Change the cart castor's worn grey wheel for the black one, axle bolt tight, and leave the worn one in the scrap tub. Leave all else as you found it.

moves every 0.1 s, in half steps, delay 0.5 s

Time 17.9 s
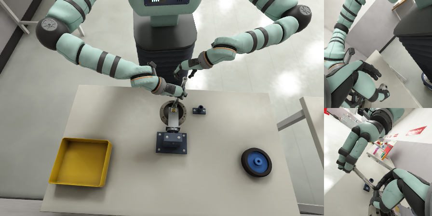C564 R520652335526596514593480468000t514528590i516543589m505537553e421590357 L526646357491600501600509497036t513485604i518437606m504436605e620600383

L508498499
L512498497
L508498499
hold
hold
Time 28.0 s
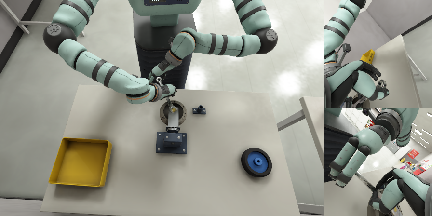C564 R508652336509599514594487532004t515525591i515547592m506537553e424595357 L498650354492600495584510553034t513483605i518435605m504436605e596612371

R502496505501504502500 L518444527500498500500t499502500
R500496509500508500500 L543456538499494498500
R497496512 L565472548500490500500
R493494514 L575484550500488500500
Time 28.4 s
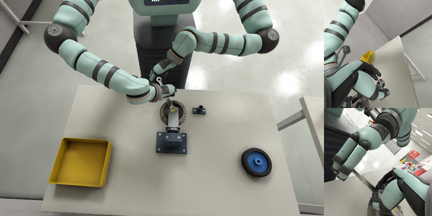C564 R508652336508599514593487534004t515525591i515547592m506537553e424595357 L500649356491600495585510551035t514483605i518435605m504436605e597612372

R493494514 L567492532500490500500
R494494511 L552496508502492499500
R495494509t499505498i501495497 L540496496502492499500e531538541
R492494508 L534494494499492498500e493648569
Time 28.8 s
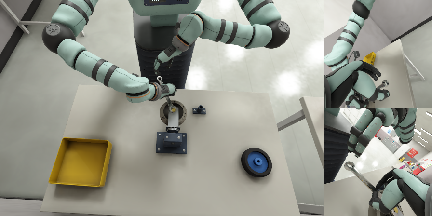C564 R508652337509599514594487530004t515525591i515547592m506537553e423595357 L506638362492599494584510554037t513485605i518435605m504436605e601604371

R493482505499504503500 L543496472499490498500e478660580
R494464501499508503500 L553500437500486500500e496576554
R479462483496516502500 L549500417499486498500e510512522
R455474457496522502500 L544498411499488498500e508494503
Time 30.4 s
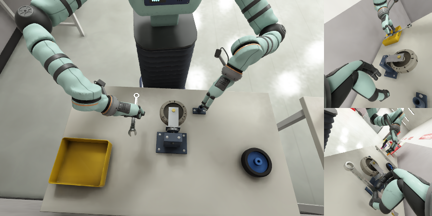C564 R475645309508600502599492489004t514525591i515547592m506537553e406587365 L545637320494600493562510578037t513485605i518435605m504436605e614621388

R503572503e525546498
R502554504e522538499
R502534504e518526501
R502522504
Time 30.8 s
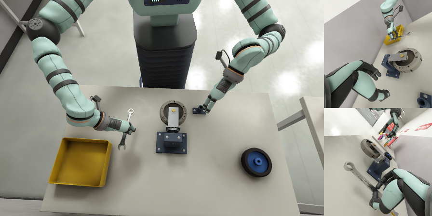C564 R467661301508600499598492480004t514525591i515547592m506537553e408596365 L546636319494600492562510578037t513485605i518435605m504436605e614620387

R500512504
R502502504
hold
hold
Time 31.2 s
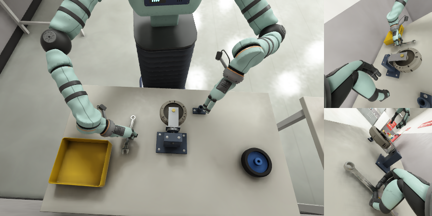C564 R467677301507600499598493480004t514525591i515547592m506537553e413606365 L546637319494599492562510578037t513485605i518435605m504436605e614621387

R501498502t500503498i501496498
Rt500501500i500499500
Rt500499500i500501500
R501494502500502500500t500498500i500502500
R501482502500506500500t500497500i500503500
R501464502500510500500t500497500i499505500m500500501
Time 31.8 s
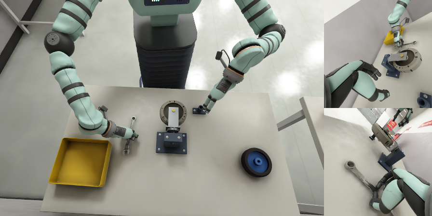C564 R467679301507600499598493480004t514525591i516547592m506537553e414608365 L546637319494599492562510578037t513485605i518435605m504436605e614620387

R500442504501516502500t500496500i499508500m500499505
R500424504501524502500t500499500m500498506
R502410504501528502500t500501500m500499506e472422501
R503404503503530501500m500500505e480412500
R514408507503532501500
R528418514503534501500
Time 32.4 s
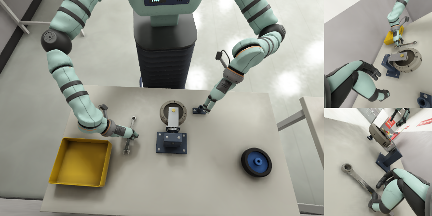C564 R467676301507600498597493475008t514522591i515550592m506537553e412605365 L546637319494600492562510578037t513485605i518435605m504436605e614620387

R546436521503536503500
R565456528503536503500m500500501
R579476535503534501500
R588490540503532501500
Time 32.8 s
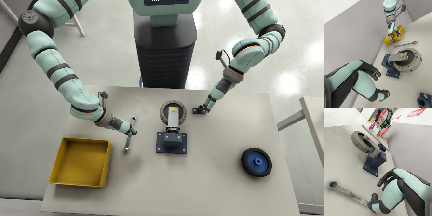C564 R468657301505600498590494456011t514522591i515556592m506536560e405588366 L546636319494599492562510578037t513485605i518435605m504436605e614620387

R595496541501532502500
R594496539501534502500
R591496538501534502500
R587500538501532502500
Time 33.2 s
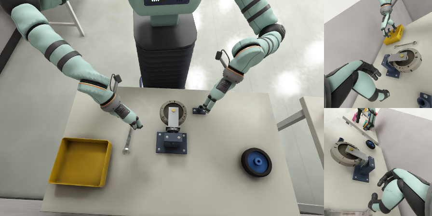C564 R477644305503600499575497434011t514522591i515556592m506536562e409569365 L546637319494600492562510578037t513485605i518435605m504436605e614620387

R568512531500524500500
R545520522502516499500e555512487
R523514512 Le493506499
R504502505499502498500
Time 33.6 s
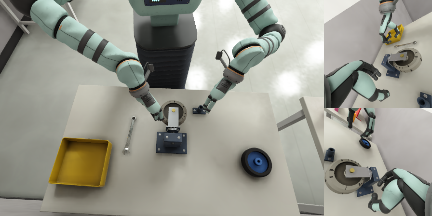C564 R497643313501600499557499418011t514522591i515556592m506536562e423565359 L546637319494600492562510578037t513485605i518435605m504436605e614620387

R497498503
hold
R499502503 L499496503
R497516503
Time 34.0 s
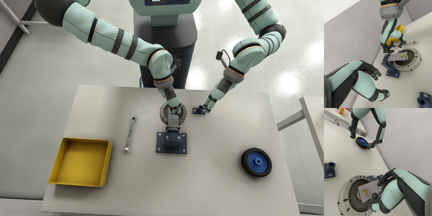C564 R513646319499600500541500409011t514522591i515556592m506536562e438567354 L546637319494599492562510578037t513485605i518435605m504436605e614620387

R496530502
R496532502
R493524503
R475510509
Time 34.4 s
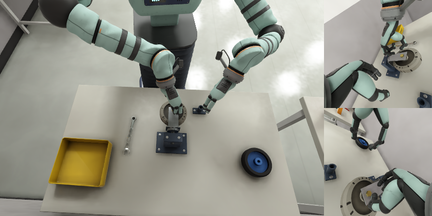C564 R514646320500600500540500408011t514522591i515556592m506536562e439567354 L546637319494599492562510578037t513485605i518435605m504436605e613621388

R467500515
R502498525
R546498525
R556498497
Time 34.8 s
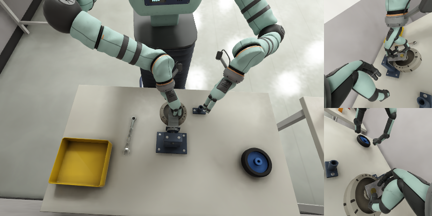C564 R513652320500600500540500408011t514522591i515556592m506536562e439571353 L546637319494599492562510578037t513485605i518435605m504436605e613621388

R540500467i501495499
R492496458501500502500i500498500e500498500
R447496464t499504498e465492505
R438498494t495508496i500501500e455494507
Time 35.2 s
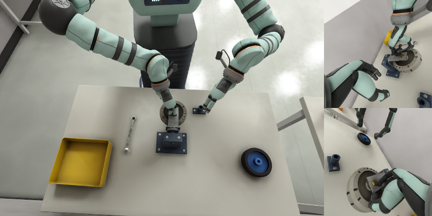C564 R510654322500600499539499408011t514522591i514557592m506536562e437573353 L546636319494599492562510578037t513485605i518435605m504436605e613621388

R452498525t488509495i500501500e459496507
R501500537t489510494e506498499
R547498532t494506497
R556496499t499500501
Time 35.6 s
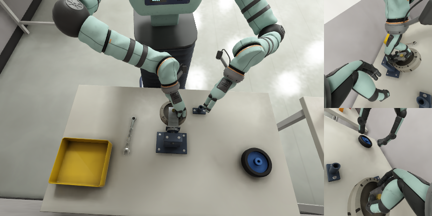C564 R517654319500600501540501408017t520516594i515556592m506536562e443574352 L546636320494599492562510578037t513485605i518435605m504436605e613621388

R540498471t501498502
R489496461i500499500
R445498470t501498501
R438498503
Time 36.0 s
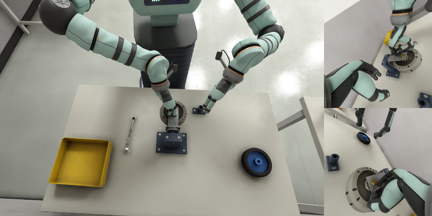C564 R510654322500600500539500408010t515523589i514556591m506536562e437572353 L545637319494600492562510578037t513485605i518435605m504436605e613621387

R451502533t490499501
R496502541t488499500
R546498534t497500500e547502492
R556496499e551504493
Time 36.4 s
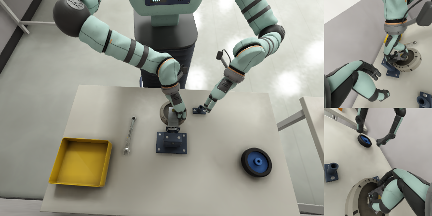C564 R518654318499600501539501408010t514524590i514557591m506536562e443573352 L546637319494599492562510578037t513485605i518435605m504436605e613621388

R542498471t501500500e535508495
R491496460i500498500e496504500
R445496470e459498505
R436498504i500500501
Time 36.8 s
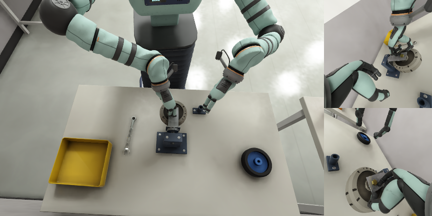C564 R510654322500600500539500408011t514523591i514557592m506536562e437573353 L545637319494600492562510578037t513485605i518435605m504436605e613621387

R451502533i500501500
R502502543t492502499
R550498535t498500500
R558496498
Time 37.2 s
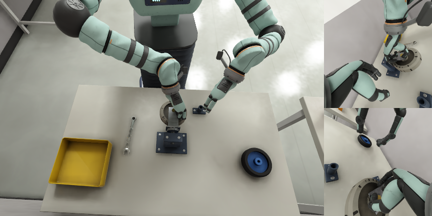C564 R517654318499600501539501408011t516522591i514556591m506536562e443574352 L547637319493599492562510578037t513485605i518435605m504436605e613621387

R544498470i501495499
R490496458e494500501
R445496470i500499500e459494505
R439496505e453492508
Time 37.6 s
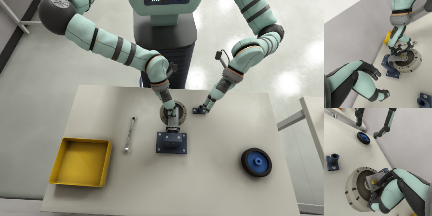C564 R510654322500600500539500408011t515522591i514557592m506536562e437573353 L545637319494600492562510578037t513485605i518435605m504436605e613621387

R454500534t492503499
R506500543t496503499
R550498535
R556496499
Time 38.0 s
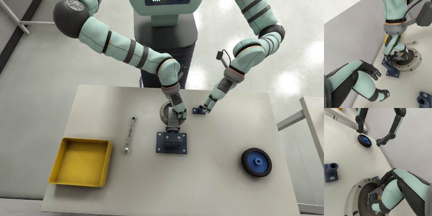C564 R517654318499600501539501408012t516521591i515556591m506536562e442574352 L547637319493599492562510578037t513485605i518435605m504436605e613621388

R539496470
R489496459
R450496470
R460498498t497500500
